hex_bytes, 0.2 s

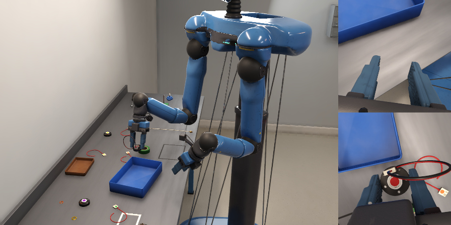R -156 809 1553, -8 96 -28, -92 3 38, 43. L 45 802 1322, -48 79 40, 75 12 65, 44. Base. Camera 907, 0 38 93, 100 0 0

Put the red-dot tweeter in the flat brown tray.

98CA2E8306B97D2B2EA4968665E65894E634799800800800800
